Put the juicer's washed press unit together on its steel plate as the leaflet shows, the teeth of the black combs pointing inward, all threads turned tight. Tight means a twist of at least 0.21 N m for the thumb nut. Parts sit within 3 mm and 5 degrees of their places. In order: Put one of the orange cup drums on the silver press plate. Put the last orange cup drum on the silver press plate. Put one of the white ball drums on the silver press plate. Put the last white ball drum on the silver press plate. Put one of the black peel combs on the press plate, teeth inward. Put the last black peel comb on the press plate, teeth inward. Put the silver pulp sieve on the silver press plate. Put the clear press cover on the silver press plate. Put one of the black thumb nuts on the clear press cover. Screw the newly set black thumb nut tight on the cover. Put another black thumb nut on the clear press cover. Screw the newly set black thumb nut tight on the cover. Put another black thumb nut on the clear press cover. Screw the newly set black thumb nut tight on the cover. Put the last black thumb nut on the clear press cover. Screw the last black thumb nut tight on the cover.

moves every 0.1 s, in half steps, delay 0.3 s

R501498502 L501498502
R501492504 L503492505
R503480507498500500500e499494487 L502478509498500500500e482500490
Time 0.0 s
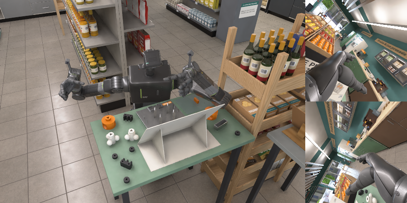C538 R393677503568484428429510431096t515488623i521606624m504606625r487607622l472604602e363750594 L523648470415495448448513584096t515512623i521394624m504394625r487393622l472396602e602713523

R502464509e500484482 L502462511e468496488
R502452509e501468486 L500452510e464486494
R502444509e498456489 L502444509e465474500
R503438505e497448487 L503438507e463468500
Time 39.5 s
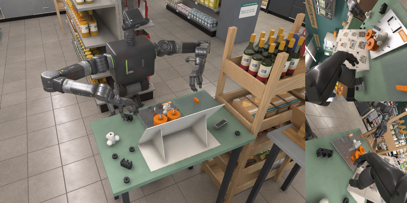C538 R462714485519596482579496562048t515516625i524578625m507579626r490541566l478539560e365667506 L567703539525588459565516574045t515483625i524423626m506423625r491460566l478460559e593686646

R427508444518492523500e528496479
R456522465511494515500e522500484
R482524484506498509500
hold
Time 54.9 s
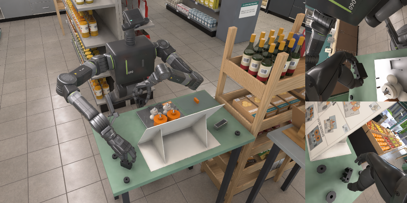C538 R465726429500600500589500455072t515503624i524590625m506590625r490540566l478539560e390663493 L485710522478590463587500450053t515487624i524419626m506420626r490459561l478460555e565705562

L618494525501538498500t500494500e552468548
L620512526500538500500e561454559
L617530526500538500500i500502500l501500500e558450563
L604544524500534500500e544460555
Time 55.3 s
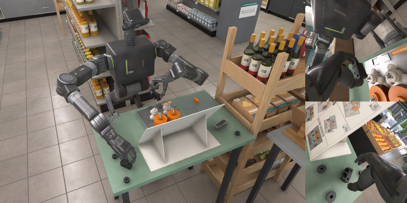C538 R465726429500600500589500455072t515503624i524590625m506590625r490540566l478539560e390664493 L511705528469590471568500427052t515488625i524420626m506421625r490458560l478460554e578701573

L586550518501526498500e532466544
L561550512501518498500e522474531
L536550509501512498500e513484519
L515550506e508496513
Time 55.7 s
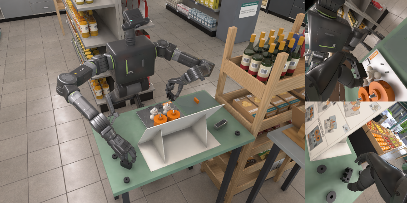C538 R465726429500600500589500455072t515503624i524590625m506590625r490540566l478539560e390663493 L532713533462590479550500413052t515488625i524420626m506421625r490458560l479460554e588692585

L505550504
L500540503498500499500
L499524502
L499510502
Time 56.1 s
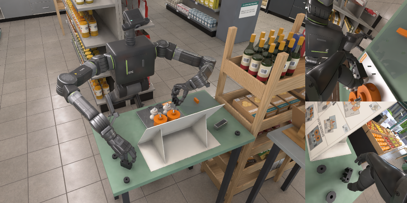C538 R465726429500600500589500455072t515503624i524590625m506590625r490540566l478539560e390664493 L537724534462590481545501411052t515488625i524420626m506421625r490458560l479460554e590691589

hold
L500500503
hold
hold
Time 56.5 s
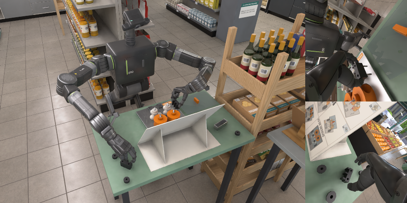C538 R465726429500600500589500455072t515503624i524590625m506590625r490540566l478539560e390664493 L537727534462590481545500411052t515488625i524420626m506421625r490458560l479460554e589693589

L499500502504498495500
L496502502504494491500
L496506502504494491500
L498508503502496494500
L499510502
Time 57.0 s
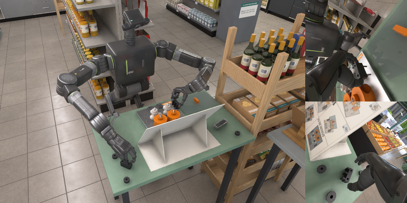C538 R465726429500600500589500455072t515503624i524590625m506590625r490540566l478539560e390664493 L537728534465592482546500411052t515488625i524420626m506421625r490458560l479460554e589693588

L500510503t501494499i499502499m501503500
L502514501
L500516503
L499520502
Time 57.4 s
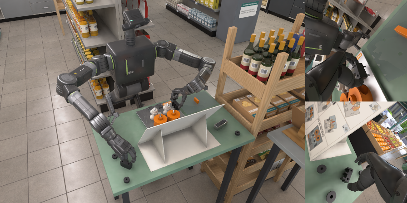C538 R465726429500600500589500455072t515503624i524590625m506590625r490540566l478539560e390664493 L536730534468593482548500412052t515488625i524420626m506421625r490458560l479460554e589693588

L500518503
L500512503t501495500r500500501
hold
Ll500500501
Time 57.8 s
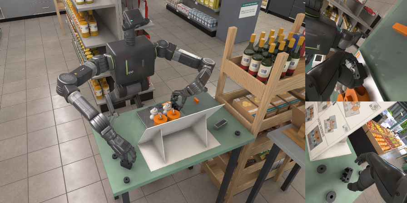C538 R465726429500600500589500455072t515503624i524590625m506590625r490540566l478539560e390664493 L536734534468593482548500412052t515487624i524420625m507420626r490458560l479460554e589695589

Lt500495500
hold
R500506503t500502500i500498500m500499500e507496498 Lt500497500i500501500m500501500
R500522503t500508500i500495500m500497499r500500499l501501499 Lt501500500i500499500m500499500
R500538503t500503500i500497500m500498500r500501500l501500500 Lt500501500l500500499
R499550502t500506500i500496500m500497500l500500499 Lt500502500i500498500m500498500
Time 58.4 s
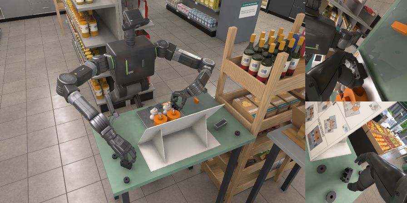C538 R465726429500600500589500455072t515503624i524590625m506590625r490540566l478539560e390663493 L536735534468593482548500412052t515488624i523420625m507421626r490458561l478460555e589696589

R500544500t501513499i499493500m500493499r500501498l500500498 Lt500502500i500497500m500498500
R499534502t500504500i500495500m500495500r500500501l500501500 Lt500503500i500497500m500497500
R500520503t500499500i500495500m500495500r500499501l500500501 Lt500505500i500494500m500493500r500500502l500500502
Rt500503500i500498500m500499500
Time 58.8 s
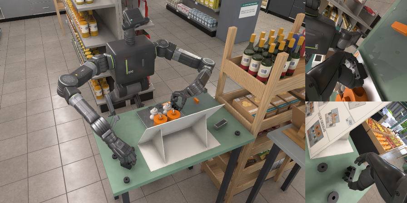C538 R465734429500600500589500455062t515509624i524586625m506587625r490541566l479539559e391667492 L536735534468593482548500412056t515490624i524418625m507419626r490458561l478460554e588695589

Rt500513499i500494500m500495500r500500498l500500498
Rt501522497i499491500m500492499r500500497 Lr500500502l500500502
Rt501519497i499491499m500491498r500500497l501501497 Lr500500502
Rt501516498m500491499r500500497l501501497
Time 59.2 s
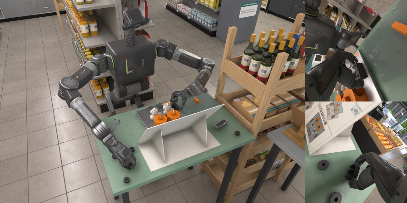C538 R465738429500600500589500455053t515514624i524581625m506582625r490540566l478539560e392669492 L536735534468593482548500412067t515494625i524412625m507412626r490458562l478460556e589695589

Rt501511499i500494499m500493499r500500497 Lr500501501l501500501
R499494502t500506500i500496500m500496500r500500497l500500498 L502494501r500501501
R500474503t500505500i500498500m500497500r500500497l500500498 L502476501500498500500
R499450504t500504500m500498500r500501498 L507454500500490500500r500501501l500501501
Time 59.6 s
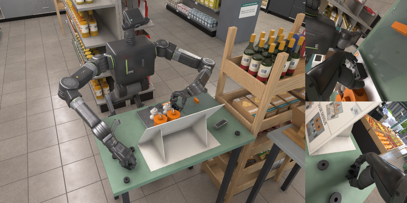C538 R465738429500600500589500455050t515516624i524580625m506582625r490540562l479540556e392669492 L536735534468593482548500412068t515495624i524412625m507412626r490458564l478460558e589695589

R501426513500502500500t500504500i500499500e488460509 L531444498499462502500
R501416526500504500500t500503500m500499500r499501501l500500501e485448514 L555448496496432505500t500497500i500504501m500503500e534474575
R504410545500508500500r499500502l500500502 L572462493494408505500t500492500i500507501m500509500e537476604
R506414566500512500500m500498499r500500503e463450527 L578474492491400506500t500490500i500506500m500510500e531478617
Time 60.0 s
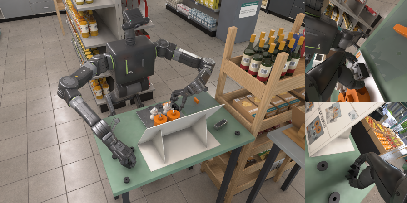C538 R465734429500600500589500455051t515515625i524580625m506582626r491540559l479540554e391667493 L537731534468593482550500414068t515495624i524412625m507412626r490459565l479460559e589694589

R503432587502518501500t501504499m500497499e452464532 L577484490492396504500t500496500i500504500m500505500
R504448602502522501500t501505499i499498500e449478532 L575488486493396502500t500497500i500504500m500503500
R507462609500524500500i499497500r500500499e455482531 L573488479494396501500i500502500m500502499
R511474613500524500500t500506500m500497500e465482527 L572492473496396499500t500489499i500505500m499507499r500500499l501500499
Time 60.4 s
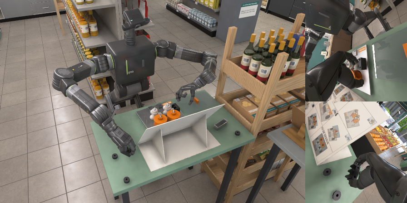C538 R466716439500600500586500449052t515514625i524580626m506582625r490541561l478540555e382655499 L552722531485591461593500463053t515487625i524418626m507420626r490460566l478461559e596688614

R517484615500526500500r500501498l500500499e481490516 L571492468498396499500t500500499i500501500m500501500r500500501l501500500
R525492615502526501500 L566494464502398501500t500491499i500506499m500504499r500500499l501500499
R531506613503526500500t500505499 L564498457502398504500t500503501i500499500m500497501r500500501l500500501
R541514610503526500500i500498499m500498499 L562500449504396505500t500502501i500499500m500498500
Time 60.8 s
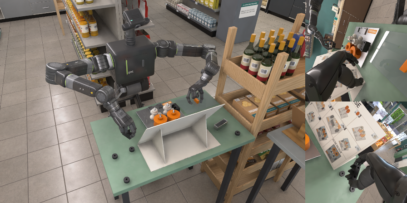C538 R467709461500600499577500436051t516514625i523580626m506582625r490541561l478540555e375651504 L569721526515590459594500535043t515481624i524423626m506425625r490460565l479461559e597684627

R547524604503524500500t500504500r500500501 L563502445506396509500
R551530602500524500500l501500501 L565502439504394511500t500502500m500499500
R552534598500524500500t500505500i500498500m500497500e610466472 L565506439503396512500
R552536595503524500500t500507499i500497500l501500500e624466477 L563506437501398513500
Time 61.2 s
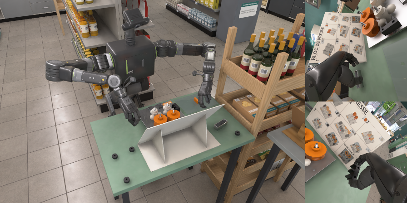C538 R473710481500600500565500424051t516514624i523580625m506582625r490542560l478540555e378648503 L581720520533591477556501583043t515482625i524423625m506424625r490460566l479461559e597683625

R545536580503520500500r499500498l500500499e616480481 L561506441498400513500
R534536562501516498500 L556508447497408510500
R516540536t499505499 L537518463498434506500
R504540515 L518526479499462502500
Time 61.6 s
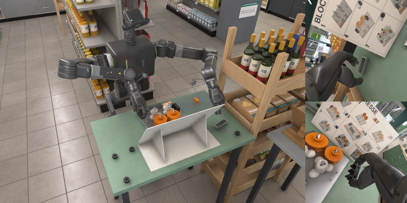C538 R485717503500600500551500414051t516515625i524580625m506582625r490542561l479540555e405641497 L596722507529596506479501598046t515484625i524423625m506423625r490460566l479461560e595686602

R498530503i500498500 L503522492500484500500
R498516503t500505500r500500501 L498508499
R499506502t501505500
hold
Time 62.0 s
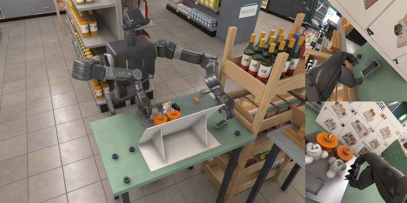C538 R488726509500600500546500411051t515514624i524580625m506582625r490541559l478540554e415645495 L603726501520597514442500581046t515484625i524423625m506423625r490460566l479461560e592688592

hold
R497498500500502500500
hold
hold
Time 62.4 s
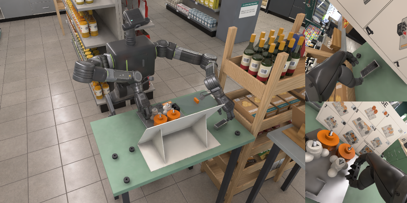C538 R488727509500600500546500411051t515514624i524580625m506582625r490541560l478540554e415645494 L603727501520597514441500581046t515484625i524423625m506423625r490460566l479461560e591688592

hold
hold
R496498499 L494496501
hold
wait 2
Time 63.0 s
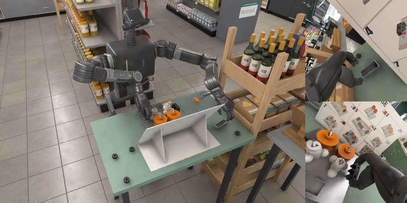C538 R488727509500600500545500411051t515514624i524580625m506582625r490541560l478540554e415645494 L603727501520597514441500581046t515484625i524423625m506423625r490460566l479461560e591688592

R499502504498494503500
R502506507496490505500
R502510507496492505500
R500512503
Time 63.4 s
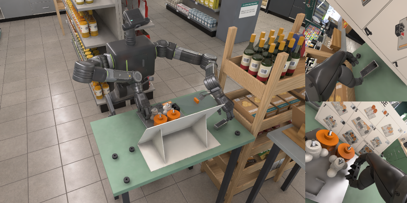C538 R488728509499600500546500411051t515514624i524580625m506582625r490541560l478540554e415645494 L603727501520597514441500581046t515484625i524423625m506423625r490460566l479461560e591688592

R497516500
R497518500e510508497
R497520500
R499520502
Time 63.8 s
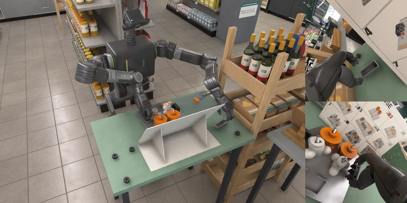C538 R488730510497600498550500413051t515515624i524580625m506582625r490541560l478540554e418647494 L603727501520597514441500581046t515484625i524423625m506423625r490460566l479461560e591688592

R499514502
hold
hold
R496498502
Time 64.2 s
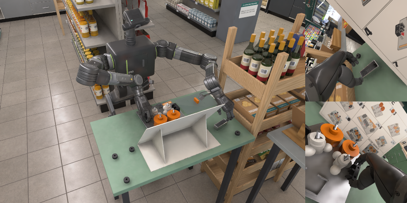C538 R488734510497600498550500413051t515515624i524580625m506582625r490541560l478540554e419648493 L603727501520597514441500581046t515484625i524423625m506423625r490460566l479461560e591688592

hold
Rt500502500i500499500m500499500 L492504497t500498500i500501500m500501500
Rt500499500i500499500m500499500 L484518491t500492499i500504500m500504499r500500499l500500499
Ri500501500m500501500 L480536490500498500500t500497500i500502500m500502500r500499500l501500500
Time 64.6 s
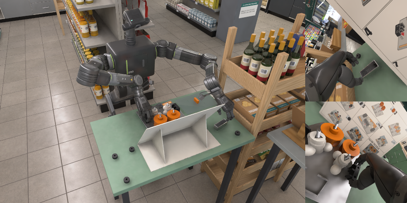C538 R488735510497600498550500413051t515515624i524580625m506582625r490541560l478540554e419649493 L603727501520597514441500581046t515484625i524423625m506423625r490460566l479461560e591688592

Rt500498500i500502500m500502500 L483548493t500494499i500503499m500503499r500500499
Rt500498500i500503500m500503500 L490548497t501488498i500506499m500506499r500500497l500500498e495516496
R499498502t500497500i500503500m500503500 L496538499t500497500i500504500m500504500r500501500l500500501
Rt500493500i500506500m500505500r500500502l500500502 L499522502t500498501i500503501m500503501r500500501l500500501
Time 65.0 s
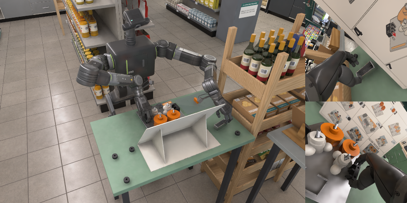C538 R488735510497600498550500413053t515513624i524581625m506583625r490541560l478540554e419649493 L601732499519597515441500580039t515479624i524425625m506425625r490460566l479461559e591690590

Rm500503500l500499504 L497510500t500505501i500498501m500503501
Rr500500503 Lt500494499i500503500m500503500r500499500l500500499
Rl501499503 Lt501481495i499510498m500509497r500500497l500500497
Rr500500502 Lt503472490i499515496m499512495l501500497
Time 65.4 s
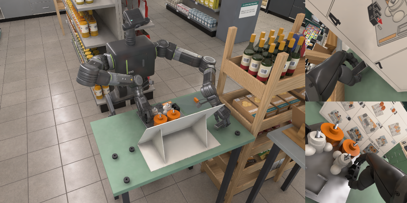C538 R488735510497600498549500413065t515507625i524587625m506588625r490541562l478540556e419649493 L600739499519597515441500580030t515475624i524429626m506430625r490460566l479461560e590693590

Rr500500502 Lt502476492r500500497
Rl500500501 Lt502479493i499512497r500500497l501499497
R497494500r500499501 L499492502t502482494i499511497m500511496
R497474500r500499501 L498472503t501483495i499509498m500509497r500500497
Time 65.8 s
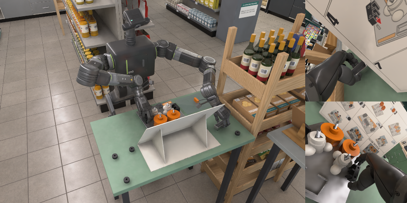C538 R488735510497600498549500413067t515506624i524588625m506588625r490541564l479539559e420649493 L600739499519597515441500580024t515471624i524431625m506432625r490460563l479461557e590693590

R497448498498500499500 L495448504500504500500t501485496i499508498m500508498r500500497l500500498
R492422487495498496500e456448522 L490424507500510500500t501486497l500500498
R484406471491498496500t500502500i500496500m500497500e435446527 L478410513500520500500t501488497i499507499m500507498r500499497l500500498
R472408447485496494500t500508500i500491500m500492500e411464526 L461406526500536500500t501488497i499506499l500499498
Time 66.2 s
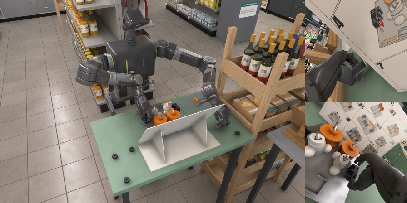C538 R488732510497600498549500413067t515506624i524588625m506588625r490540566l478539560e419648493 L600736499519597515441500580025t515472624i524432625m506432625r491460560l479460554e590692590

R460422423479494492500t500501500i500499500m500499500e393492523 L447416535500554500500t501489497i499505499m500505498
R449444398472492487500t500509500i499496500m500496499r500500499l501500499e379520523 L435432544500568500500t501491498i499504499m500504499r499499499
R444464384469492485500t500501500m500498500r500500501l501500500e377544522 L426448550500576500500t501492498m499503499l500499499
R446482378471492486500t500504500i500495500m500495500e383566518 L424462553500578500500t501493498i500504499m499504499r499498499
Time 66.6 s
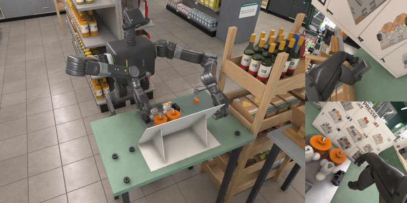C538 R484712499502599488552489415057t515510625i524582625m506583626r490540566l478539560e400639499 L593718503522597509462500592025t515472624i524432626m507432625r491459557l479459551e593684596

R450490376474492488500t500504500i500495500m500495500r500500501e400578518 L425470551500578500500
R456498371483492493500m500496500e425568517 L428474551502578501500
R461504367492492494500t500504500r500500499e451556513 L426476550500580503500t501490498m500505498
R472512365503492500500t501515497i499492499m500492498r500500497l500500498e486534499 L426480547500580503500t501488497i499505499
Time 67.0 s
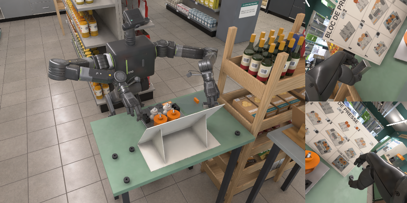C538 R475708477511595471554470421052t515513625i524579625m506580625r490540566l479539560e382646502 L580710512525597498507500600026t515473624i524431625m506432625r490458556l478458551e596682606

R478522365511492506500t500503500i500498500m500499500r500500499l500501500e515514486 L424486546500580503500m500506498
R489528363520492510500t499497500i500502500r500500501l500500501e547502470 L424488543502580501500
R497532366526492512500l500500501e572508456 L424490539502578501500i499506498
R503530378526494512500e582520453 L430494531500572503500
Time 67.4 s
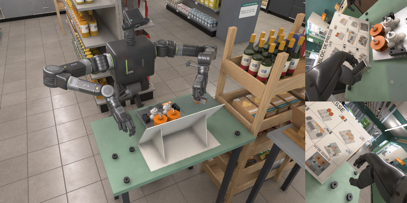C538 R468709450515594469558467426035t516523624i523573625m506574624r490540565l479539559e371658504 L565705521520597485559500581026t515473624i524432625m506432625r490457556l478458551e597681614

R504528394523494512500e592524453 L437498525500564503500
R504532406522494511500 L437500525502562501500t500487497
R506536418520494510500 L430500528502568501500t500485496i500507499m500507498
R506546438516496509500 L423506528502574501500
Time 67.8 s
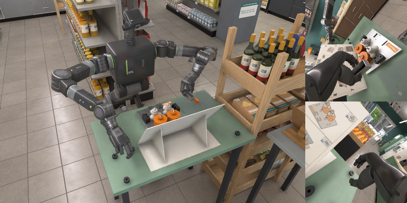C538 R466718421506599489564488424044t515517624i523577625m506576625r490540566l479539560e388661495 L549704528509597477593500536026t515473624i523432625m506432625r490457556l478458551e597683611

R509548467509496504500 L418508524500578500500t501486496e480512426
R508540489 L416510523500580500500t501487497e473512418
R503522500 L415512522500580500500t501489497i499506498m500506497e465512410
L416512520502578501500i499505499m500506498e457516406
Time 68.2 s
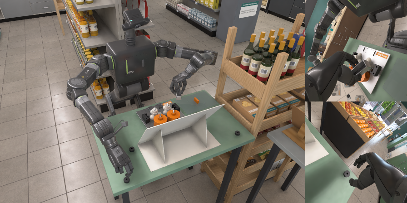C538 R466725408500600499567499426044t515517624i523577625m506576625r490540566l479539560e403668490 L536705532498597476600500494025t515472624i524432625m506432625r490457556l478458551e595685603

L417514518502576501500t501490498i499504499m500505498e448514405
L421518516500574500500t501489497e442514410
R502496504 L429528515500566500500e442516423
L445538514500552500500
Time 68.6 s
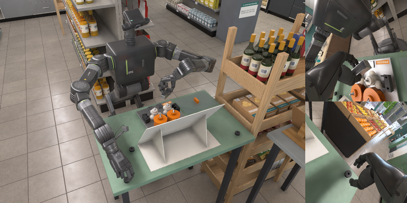C538 R467730407500600500568500426044t515517624i523577625m506576625r490540566l479539560e407672489 L516708536484597482577500436026t515473624i524432625m507432625r490457556l478458551e586688580

L466544510500532500500t501489497i499506498m499506498
L484548505500516500500t501488497
L495550504t502487497m499507498
L499550504t502485496i499507498
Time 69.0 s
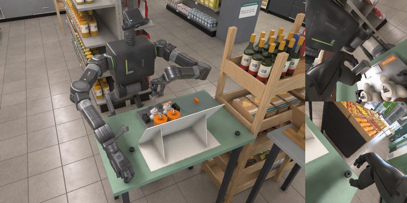C538 R467730407500600500568500426044t515517624i523577625m506576625r490540566l479539560e407672489 L504716538479597489548500412026t515472624i523432625m507432625r490457556l478458551e576692568

L500550503t502484496i499508499m500508498
L500544503t501484496
L502528501t501485496
L500514503t500487496i500507498m500507497
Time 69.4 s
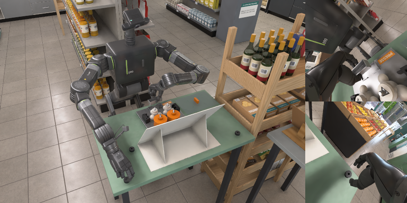C538 R467729407500600500568500426044t515517624i523577625m506576625r490540566l479539560e407672489 L503725539478597490545501411025t516472624i523432625m506432625r490457556l478458551e575697569

Lt500490497i500506498m500505498
Lt500491498i500505499m500504499
Li499504499m500504499
Lt501489497m500505498
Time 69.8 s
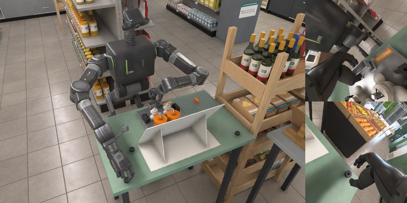C538 R467729407500600500567500426044t515517624i523577625m506576625r490540566l479539560e407672489 L503731539479597489546500411025t515472624i523432625m506432625r490457556l478458551e575701570

hold
Lt501490498
R502496504 L503498502t501489497i500506499
R504496505 L505498504t501487497m499506498
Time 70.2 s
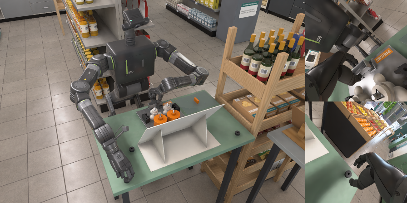C538 R467729407500600500567500426044t515517624i523577625m506576625r490540566l479539560e407672489 L503731539479597489546500411026t515472624i523432625m507432625r490457556l478458551e575701570

hold
Lt501488497
Lm500506498
L500498503500502500500t500490497
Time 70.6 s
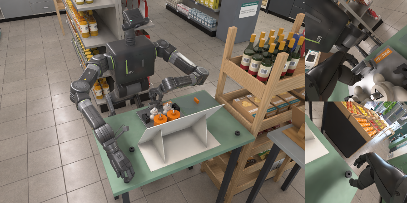C538 R467729408500600500567500426044t515517624i523577625m506576625r490540566l479539560e407671489 L503731539479597489546500411025t515472624i524432626m506432625r490457556l478458551e575701571

R500496503 Lt500490498i499505499m500505499
L502500501505502506500
L504500498512504511500
L505500496515504513500t501491498m500505498
L505500496513504512500t501492498i500504499m500504498e495504494
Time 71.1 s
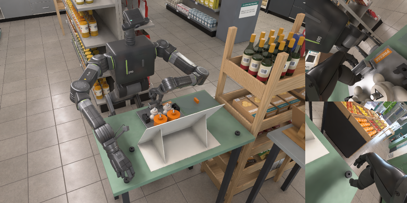C538 R467729408500600500568500426044t515517624i523577625m506576625r490540566l479539560e407671489 L503731539478597490545500411026t515473624i524432626m506432625r490457556l478458551e575701570

L504504498510504507500t501493498i500503499
L502506501m500503499l500500501
L500504503t500492498m500504499
L502504504t500489498i499505499m500505499
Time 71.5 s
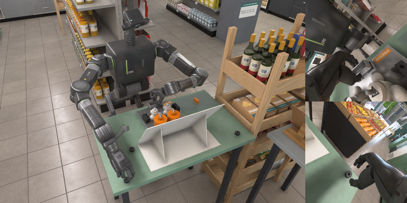C538 R467729407500600500568500426044t515517624i523577625m506576625r490540566l479539560e406672489 L504731538470595500542513410026t515473624i524432625m506432625r490457556l478458551e574703570

L504502505t501486497i499507499m500507498
L506500505501500498500
L505500504502500497500t501488497
L502502501503500492500t501490497i500506498m499505498
